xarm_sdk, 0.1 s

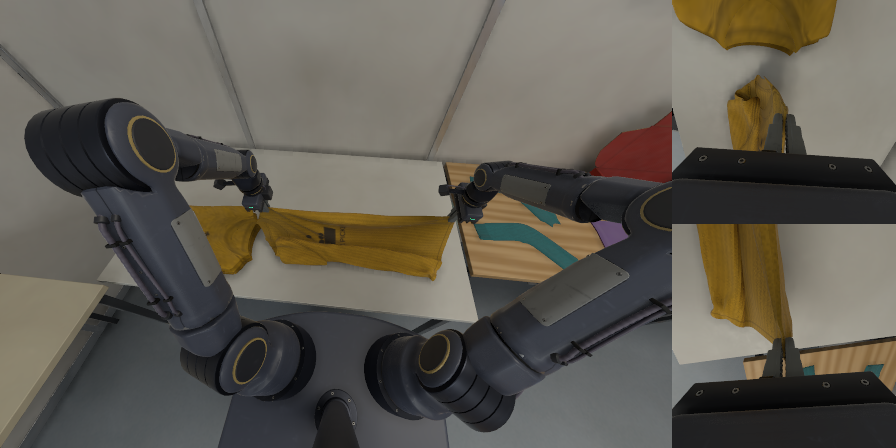R 505 -329 197, 17 0 -99, 99 3 17, 4. L 484 288 200, 17 0 -99, 99 3 17, 4. Base. Head 6 56. Camera 44 7 795, 55 6 -83, 10 -100 0
right.set_servo_cartesian([505.4, -329.4, 197.1, 170.5, 0.0, 91.6])
right.set_gripper_position(28)
left.set_servo_cartesian([483.5, 287.8, 200.2, 170.3, 0.2, 91.8])
left.set_gripper_position(33)
base.move(0.0, 0.0, 0.0)
head.move(5.7, 56.1)

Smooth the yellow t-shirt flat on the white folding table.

right.set_servo_cartesian([514.2, -333.9, 228.2, 167.5, 0.2, 91.0])
right.set_gripper_position(0)
left.set_servo_cartesian([496.1, 285.7, 231.5, 167.3, 0.5, 91.2])
left.set_gripper_position(44)
